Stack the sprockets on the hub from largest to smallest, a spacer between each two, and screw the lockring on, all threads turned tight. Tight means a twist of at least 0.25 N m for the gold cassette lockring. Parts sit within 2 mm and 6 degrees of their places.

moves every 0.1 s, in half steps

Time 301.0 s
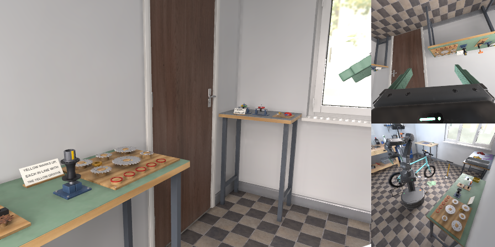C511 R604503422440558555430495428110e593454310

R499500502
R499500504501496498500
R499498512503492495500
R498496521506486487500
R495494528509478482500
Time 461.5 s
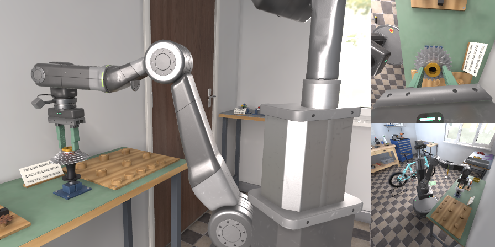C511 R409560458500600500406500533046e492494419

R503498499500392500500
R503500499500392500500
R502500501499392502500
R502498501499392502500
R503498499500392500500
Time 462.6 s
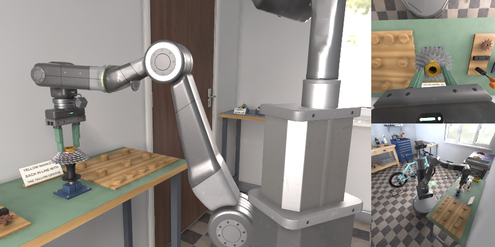C511 R408560458500600500450500413046e492494419

R503498499502500501460
R503498499502500501460
R503498499500500500490
R503498499500500500490
R503498499500510500490
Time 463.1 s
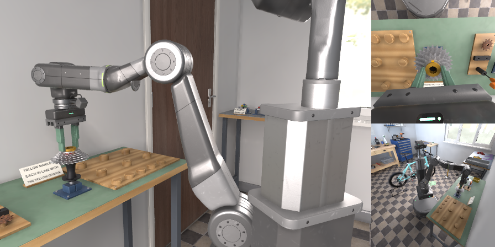C511 R408560458500600500450500414038e492494419

R503498499500550500500
R503498499500590500500
R502498497500606500500
R502498497500608500500
R502498497500608500500
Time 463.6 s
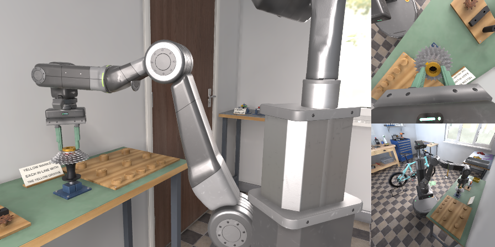C511 R409561458500600500402500482038e492494419

R501498498500608500500
R501498498499608502500
R499498497499608502500
R499498497500608500500
R499498497500608500500
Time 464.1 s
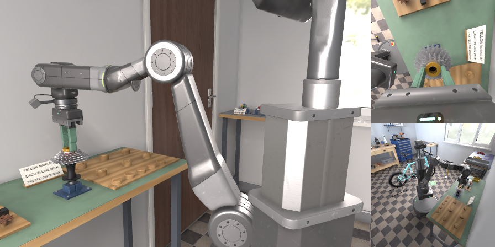C511 R409561458501600500434500575038e492494419

R499498497499608502500
R498498499501608503500
R498498499501608503500
R498498499502608501500
R498498499502608501500
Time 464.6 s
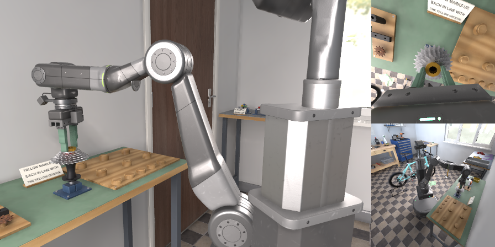C511 R409561457501600500530500595038e492494419

R498498499501608503500
R497498501501608503500
R499498502502608501500
R499498502502608501500
R499498502500608500500
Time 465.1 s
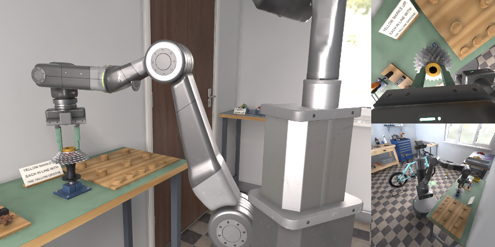C511 R409561457500600500597500524038e492494419

R499498502500608500500
R499498502502608501500
R501498503502608501500
R502498501500610500500
R502498501500610500500
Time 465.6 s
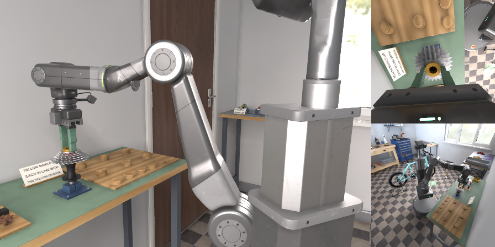C511 R409561457500600500570500429038e492494419

R502498501500608500500
R502498501500608500500
R502498501500598500500
R503498499500558500500
hold
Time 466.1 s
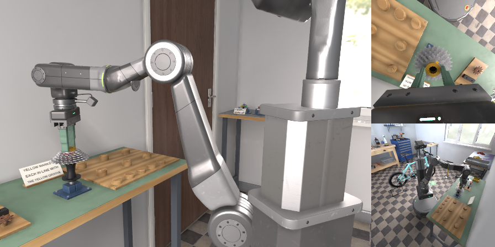C511 R408561458500600500501500400038e492494419

R503498499500502500500
hold
R503498499500500500510
R503498499500500500508
hold
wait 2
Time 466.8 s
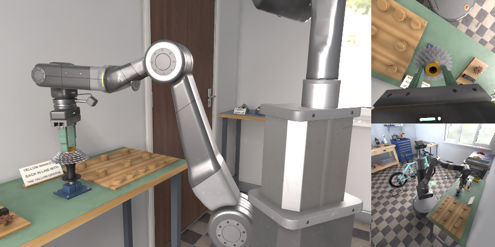C511 R409561458500600500501500400046e492494419

hold
R503500499500490500500
R503500499500450500500
R502498501500410500500
R502498501500394500500
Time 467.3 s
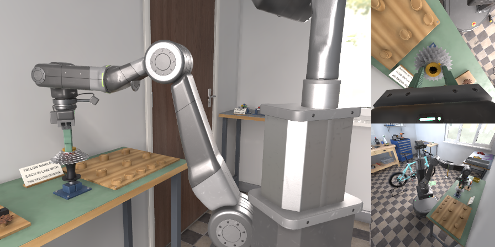C511 R409561458500600500545500411046e492494419

R503498499500392500500
R503498499500392500500
R503498499500392500500
R501500498500392500500
R501500498499392502500
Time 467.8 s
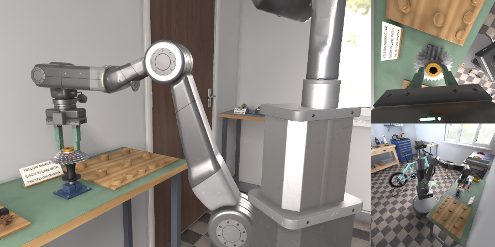C511 R408561457500600500600500493046e492494419

R503498499500392500500
R502498501500392500500
R503498499500390500500
R503498499500390500500
R503498499500392500500
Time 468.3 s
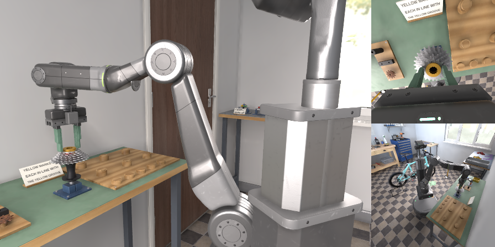C511 R409561457500600500557500582046e492494419

R502500501500392500500
R502500501500392500500
R503498499500392500500
R503498499500392500500
R503498499500402500500
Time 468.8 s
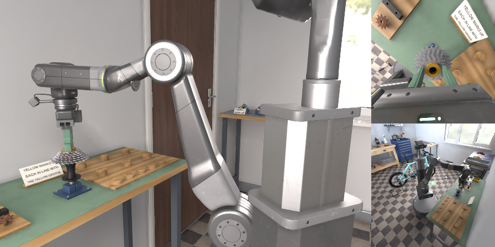C511 R409561458500600500460500592046e492494419

R501498498500442500500
R501498498500480500500
hold
R502498501500500500460
R502498501500502500460
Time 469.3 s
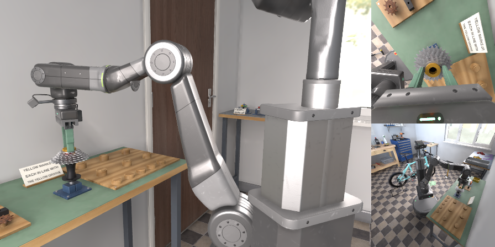C511 R408561458500600500445500583046e492494419

R503500499500502500460
hold
R502498501501500503461
hold
R502498501502510501500
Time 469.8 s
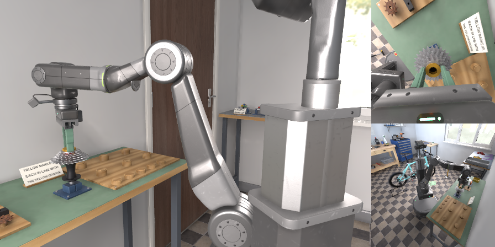C511 R409561457500600499446500584038e492494419

R502498501502548501500
R502498501500586500500
R503498499500602500500
R503498499500606500500
R503498499500606500500
